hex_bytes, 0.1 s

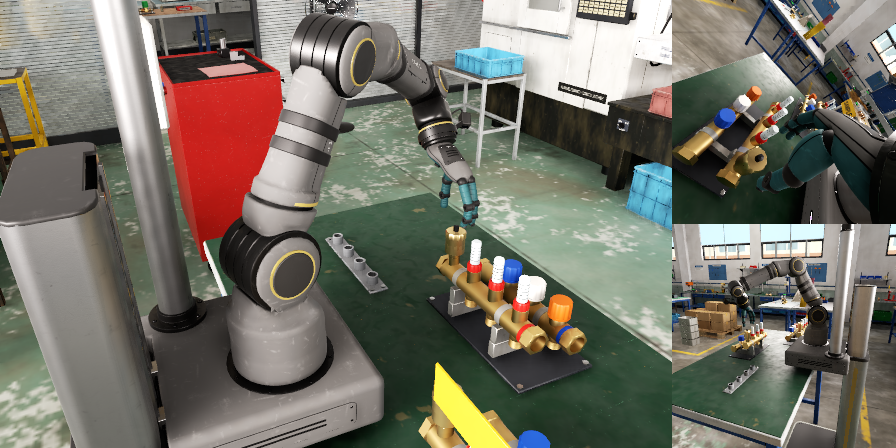R 189 418 841, 0 100 0, 31 0 -95, 65, tips 12 1 105, 20 77 105, 6 78 106. Base. Camera 620, -2 46 89, 100 4 0

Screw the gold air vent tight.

77282177E8018016C20008017EA7FA8008008007FD80E801800800800
